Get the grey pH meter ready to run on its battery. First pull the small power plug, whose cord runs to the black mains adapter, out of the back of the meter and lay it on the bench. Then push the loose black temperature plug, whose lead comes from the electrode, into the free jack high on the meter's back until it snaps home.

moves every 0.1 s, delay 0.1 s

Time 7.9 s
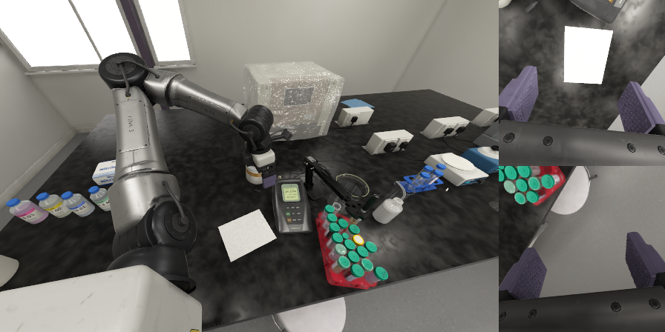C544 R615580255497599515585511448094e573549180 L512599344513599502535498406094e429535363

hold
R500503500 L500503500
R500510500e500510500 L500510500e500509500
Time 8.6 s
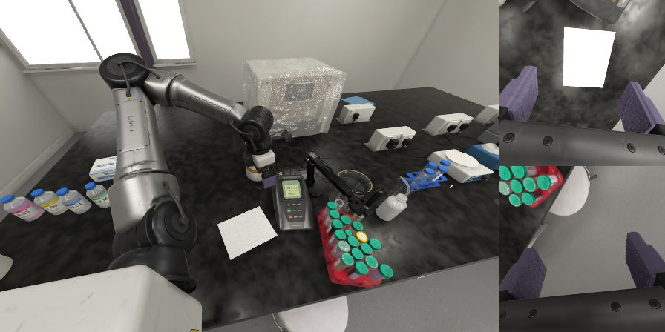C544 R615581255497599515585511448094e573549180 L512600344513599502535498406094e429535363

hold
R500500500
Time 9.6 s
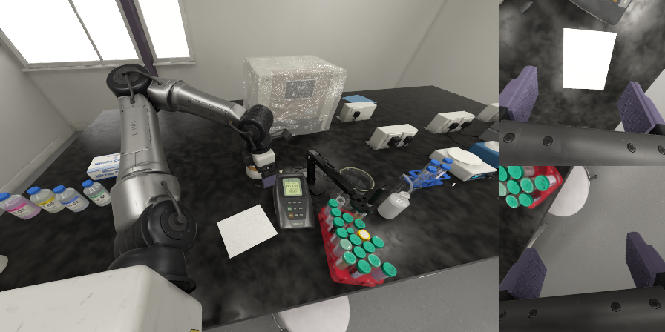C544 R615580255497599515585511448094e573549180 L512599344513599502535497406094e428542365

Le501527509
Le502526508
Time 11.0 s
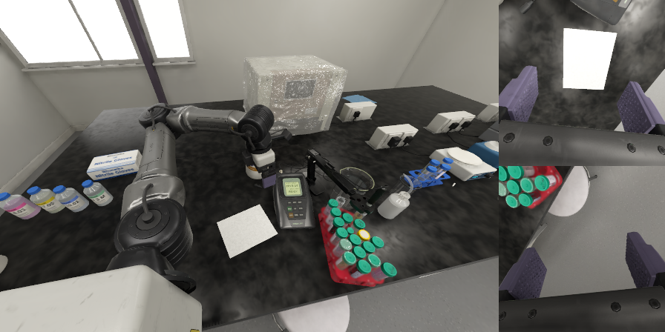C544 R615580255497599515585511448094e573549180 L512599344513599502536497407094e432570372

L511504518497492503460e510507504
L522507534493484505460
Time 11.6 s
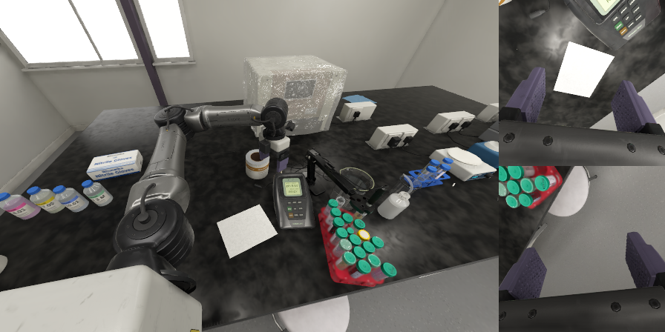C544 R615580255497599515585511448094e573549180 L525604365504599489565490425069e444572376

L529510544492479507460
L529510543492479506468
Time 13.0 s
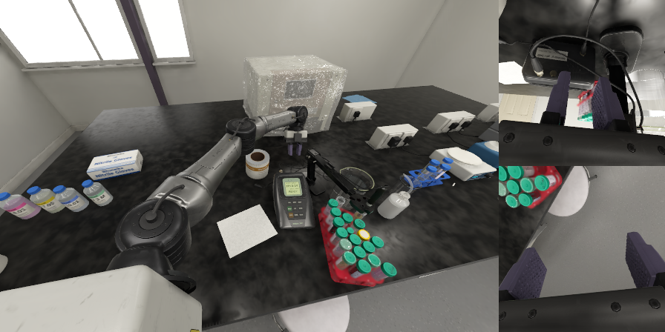C544 R615580255497599515585511448094e573549180 L555632404502588453600499503028e495581371

hold
hold
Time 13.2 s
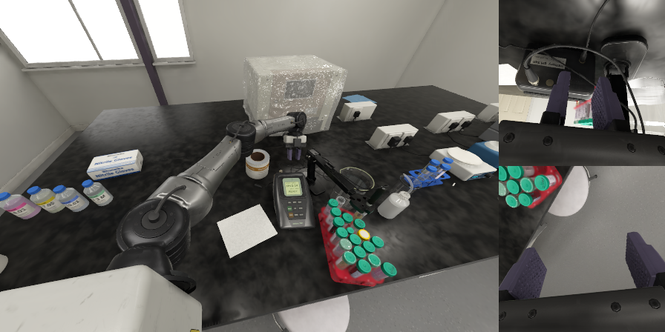C544 R615580255497599515585511448094e573549180 L555636403502588453600500505028e494584371

L501500500
L500502498501501500497
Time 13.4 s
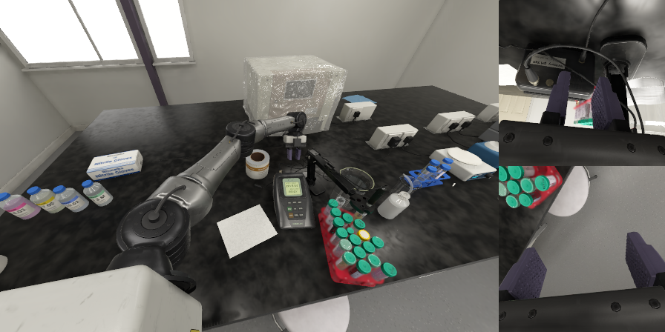C544 R615580255497599515585511448094e573549180 L555636403502588453600500505028e494584371

L499506495503504500500
L498510493505507500500
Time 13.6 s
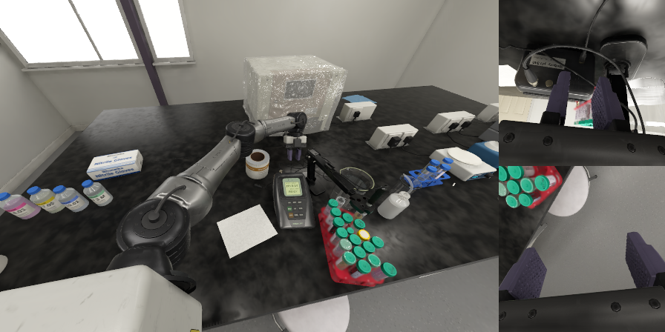C544 R615580255497599515585511448094e573549180 L555637402501589455600500503026e493584371

L498512492506508500500
L499513491506508499500
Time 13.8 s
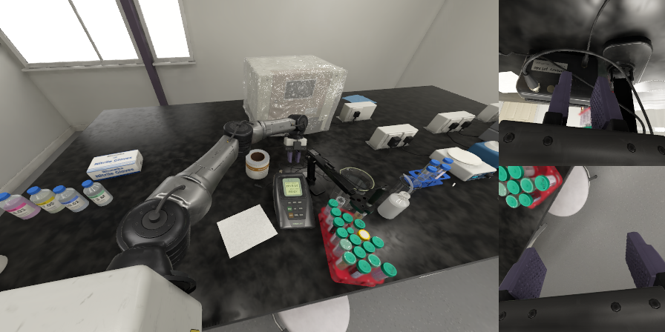C544 R615580255497599515585511448094e573549180 L555639401499591458600500498025e492584372

L499517490504507499500
L499521490502506500500
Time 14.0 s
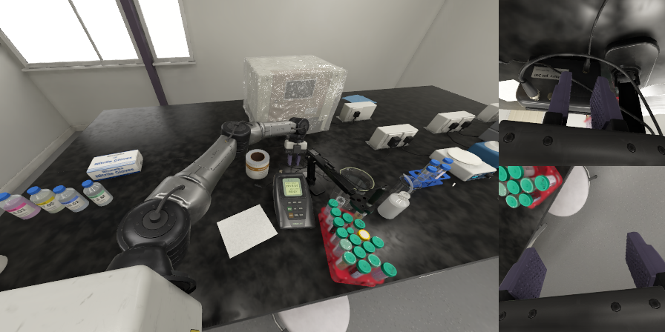C544 R615580255497599515585511448094e573549180 L555641399497592462600500492025e490585372

L500521490
L502519491
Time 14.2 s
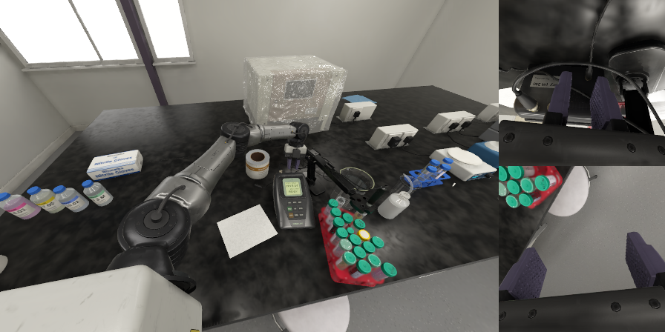C544 R615580255497599515585511448094e573549180 L555646397495593463599500488025e489586373

L503517493499497500500
L505516493498494500500
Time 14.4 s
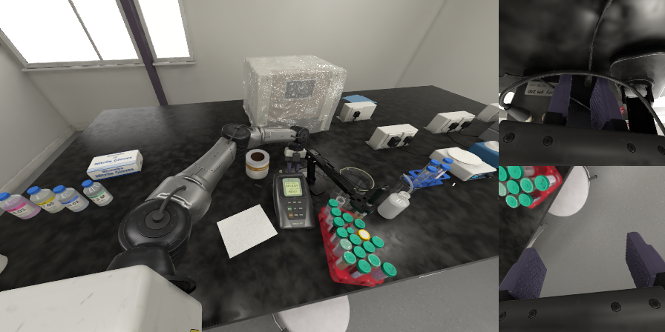C544 R615580255497599515585511448094e573549180 L555650395496593462599500489025e489587372

L504514492498492500500
L503512491497491500500
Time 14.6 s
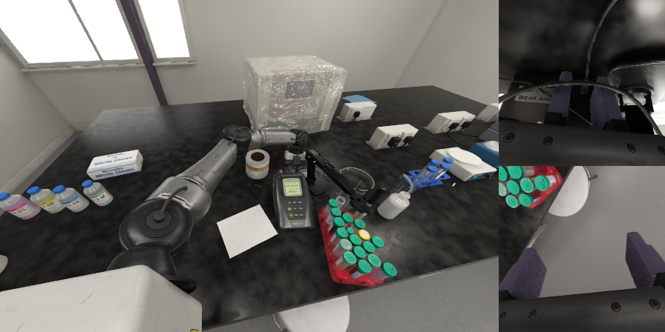C544 R615580255497599515585511448094e573549180 L556653394497592461600500494025e490589372

L502509493497492500500
L501507495498494500500
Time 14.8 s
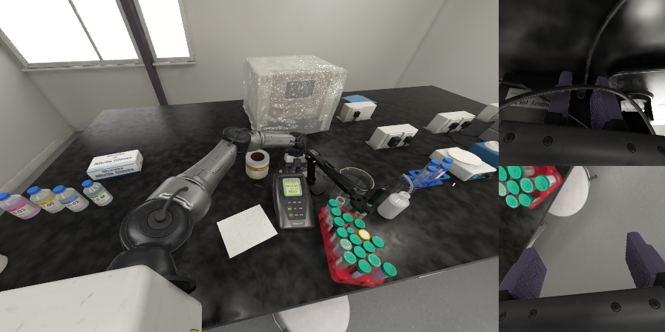C544 R615580255497599515585511448094e573549180 L557656392500591459600500500025e489590372

L501503497
L500501499
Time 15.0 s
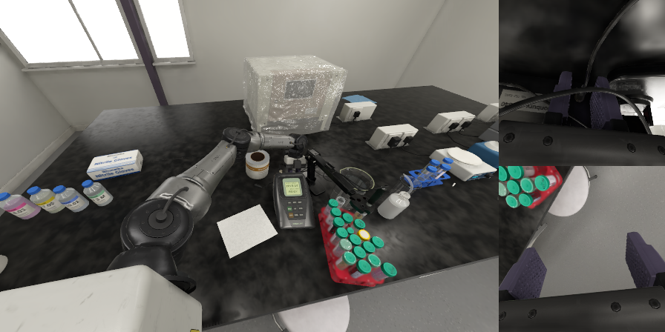C544 R615580255497599515585511448094e573549180 L557657391502591458600500504025e488591372

hold
L500500500500500500475
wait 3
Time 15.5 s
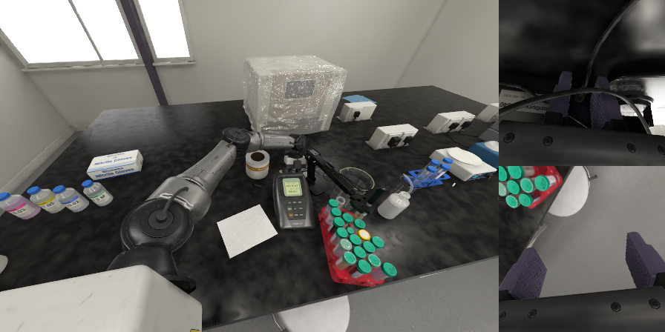C544 R615580255497599515585511448094e573549180 L557657391502591458600500504025e488591372

hold
hold
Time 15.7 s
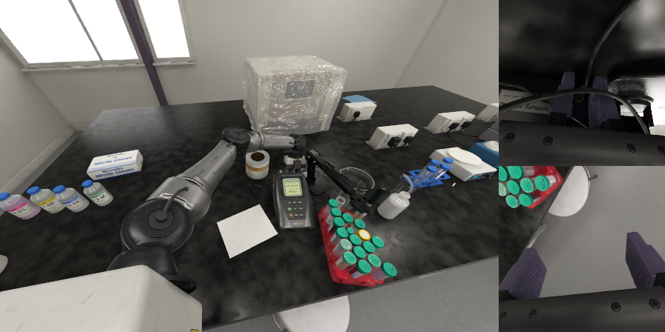C544 R615580255497599515585511448094e573549180 L557657391502591458600500504016e488591372

hold
hold
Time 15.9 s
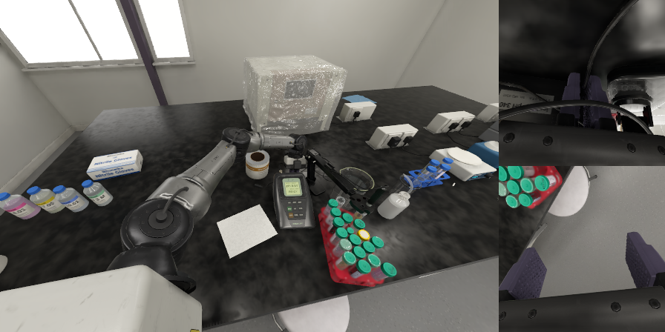C544 R615580255497599515585511448094e573549180 L557657391502591458600500504009e488591372

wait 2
L499500503
L499500507
L499500512
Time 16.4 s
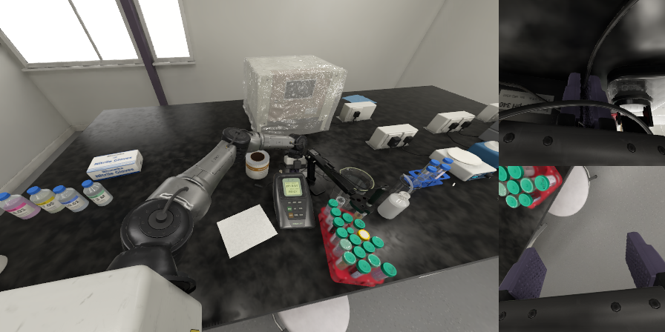C544 R615580255497599515585511448094e573549180 L557657391502591458600500504009e489591372

L500500512501500500500
L500502512504500500500
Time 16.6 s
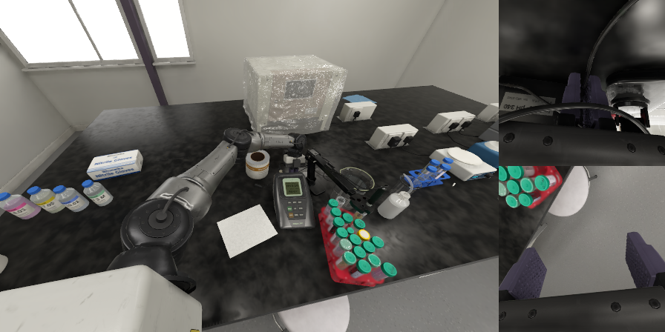C544 R615580255497599515585511448094e573549180 L557657393502591458600500504009e490591371

L498503512508500500500
L497505511511500500500
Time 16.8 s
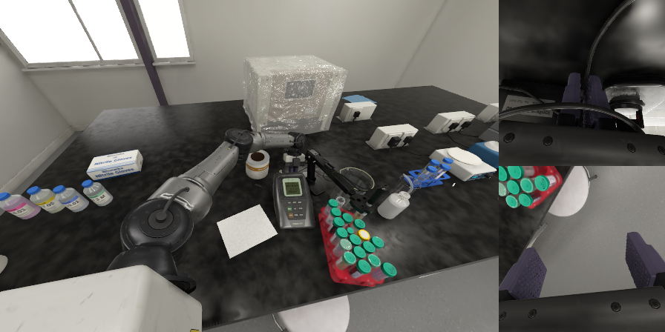C544 R615580255497599515585511448094e573549180 L557658396502592461600500504009e490591371

L496506508513500500500
L497506504511501500500
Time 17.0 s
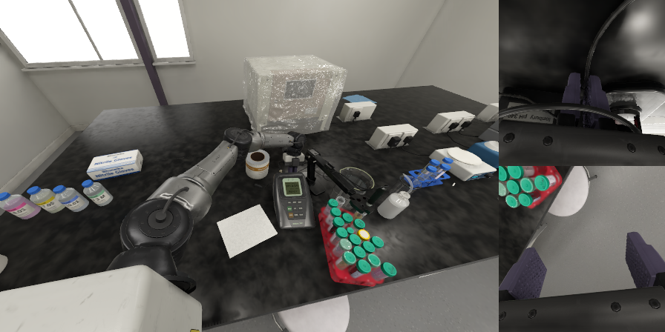C544 R615580255497599515585511448094e573549180 L556658398502594467600500505009e489591372

L498504503508501500515
L500502501504500500500
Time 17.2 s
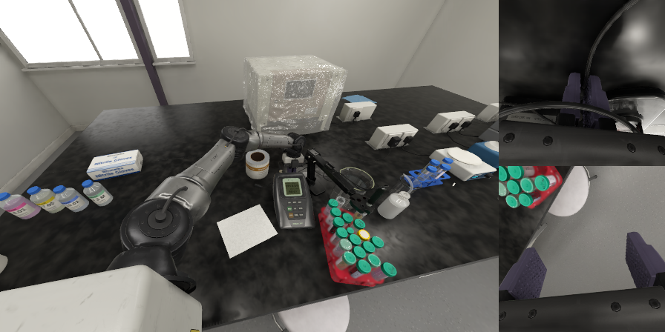C544 R615580255497599515585511448094e573549180 L555660399501597477600500504009e486590373

L500500501
hold
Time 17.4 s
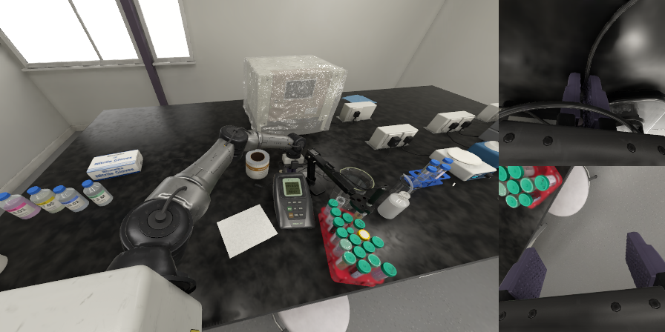C544 R615580255497599515585511448094e573549180 L555660399501598479600499504009e486590373

hold
hold
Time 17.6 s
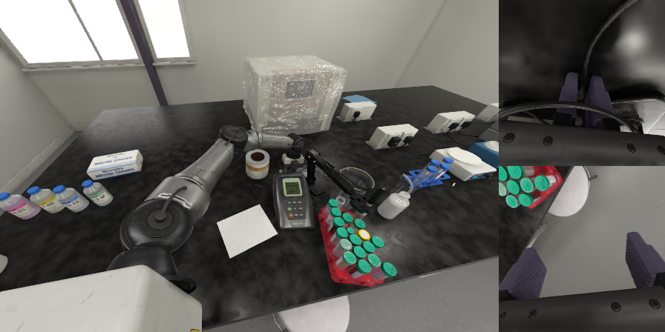C544 R615580255497599515585511448094e573549180 L555660399501598479600499504018e486589373

hold
hold
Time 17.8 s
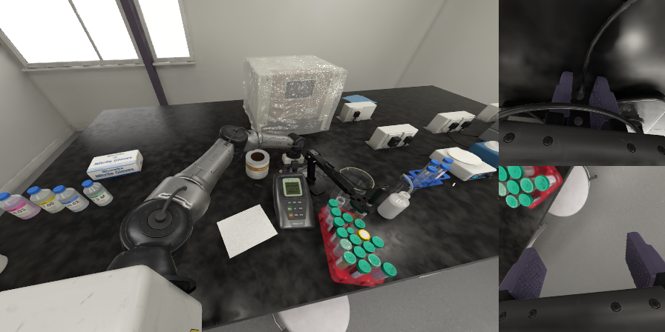C544 R615580255497599515585511448094e573549180 L555660399501598479600499504023e486589373

hold
L500478502
